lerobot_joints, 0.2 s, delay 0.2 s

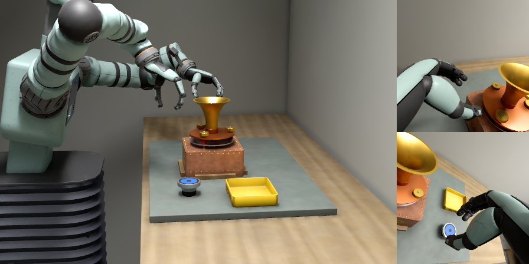R joints 149 84 -109 141 -124 106 -104, 397 -220 1071, 0 0 -100, 86 -50 0, 38, tips 13 14 105, 20 64 106, 5 64 105. L joints 73 53 -41 120 76 -71 118, 519 7 1048, 0 -77 -64, -100 0 0, 50, tips 13 -9 105, 20 -72 106, 5 -72 105. Torso joints 186. Base. Camera 349 -1661 1363, 8 97 -25, 100 -9 -1
{"right_j1.pos": 148.9, "right_j2.pos": 83.7, "right_j3.pos": -108.6, "right_j4.pos": 140.5, "right_j5.pos": -123.7, "right_j6.pos": 106.3, "right_j7.pos": -103.7, "right_grip.pos": 47, "right_thumb_x.pos": 12.8, "right_thumb_y.pos": 13.7, "right_thumb_z.pos": 104.6, "right_index_x.pos": 19.8, "right_index_y.pos": 63.7, "right_index_z.pos": 105.6, "right_middle_x.pos": 5.2, "right_middle_y.pos": 64.3, "right_middle_z.pos": 105.4, "left_j1.pos": 72.6, "left_j2.pos": 52.6, "left_j3.pos": -40.9, "left_j4.pos": 120.2, "left_j5.pos": 75.8, "left_j6.pos": -71.2, "left_j7.pos": 118.1, "left_grip.pos": 62, "left_thumb_x.pos": 12.8, "left_thumb_y.pos": -9.1, "left_thumb_z.pos": 104.8, "left_index_x.pos": 19.8, "left_index_y.pos": -71.9, "left_index_z.pos": 105.6, "left_middle_x.pos": 5.3, "left_middle_y.pos": -71.8, "left_middle_z.pos": 105.3, "t1.pos": 186.1, "forward.pos": 0.0, "left.pos": 0.0, "turn_left.pos": 0.0}

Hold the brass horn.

{"right_j1.pos": 149.0, "right_j2.pos": 83.7, "right_j3.pos": -108.6, "right_j4.pos": 140.4, "right_j5.pos": -123.4, "right_j6.pos": 106.2, "right_j7.pos": -104.1, "right_grip.pos": 31, "right_thumb_x.pos": 13.3, "right_thumb_y.pos": 19.6, "right_thumb_z.pos": 104.1, "right_index_x.pos": 19.8, "right_index_y.pos": 60.3, "right_index_z.pos": 105.1, "right_middle_x.pos": 5.2, "right_middle_y.pos": 60.5, "right_middle_z.pos": 104.9, "left_j1.pos": 58.6, "left_j2.pos": 37.7, "left_j3.pos": -38.7, "left_j4.pos": 118.0, "left_j5.pos": 51.2, "left_j6.pos": -55.4, "left_j7.pos": 120.7, "left_grip.pos": 64, "left_thumb_x.pos": 12.9, "left_thumb_y.pos": -6.8, "left_thumb_z.pos": 104.8, "left_index_x.pos": 19.8, "left_index_y.pos": -72.1, "left_index_z.pos": 105.5, "left_middle_x.pos": 5.3, "left_middle_y.pos": -71.1, "left_middle_z.pos": 105.3, "t1.pos": 186.1, "forward.pos": 0.2, "left.pos": 0.0, "turn_left.pos": 0.0}
